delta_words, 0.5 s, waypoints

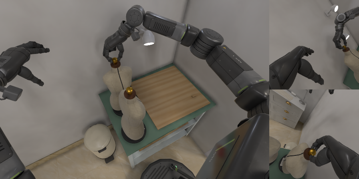R -112 457 539, -4 100 1, -98 -4 -18, 22, tips 15 30 124, 24 67 125, 6 66 124, -10 40 61, -21 40 55. L -326 324 353, 9 82 57, -13 57 -81, 96, tips 15 12 123, 21 -106 124, 4 -106 125, -13 -107 122, -28 -104 102. Base. Camera 1640, -3 80 60, 100 3 0

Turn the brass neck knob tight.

R right 2 cw 54 close 16t502514496i498491497m500493498r500501497l500501496 L right 0i500500500m500500500 B500501500
